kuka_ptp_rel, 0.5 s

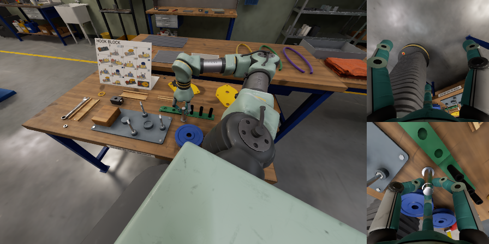R joints 108 93 -111 124 -126 106 -37, 310 -465 900, 0 0 -100, -83 -56 0, 18, tips 0 -17 146, 15 10 146, -14 8 146. L joints 121 70 -104 106 -121 127 2, 415 409 1054, 0 0 -100, 98 17 0, 142, tips 0 82 147, 71 -41 147, -71 -41 147. Torso joints 331. Base. Head -58 50. Camera 65 -66 1361, 34 -55 -77, -85 -53 0

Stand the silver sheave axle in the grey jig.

R: PTP_REL {A1 3.45, A2 -9.31, A3 2.14, A4 -3.36, A5 3.66, A6 4.24, A7 12.23}
R: GRIP(2.9)
R: SET_index({index_x 0.3, index_y -1.7, index_z 0.4})
L: PTP_REL {A1 -0.11, A2 -0.04, A3 -0.01, A4 -0.10, A5 0.02, A6 -0.11, A7 0.00}
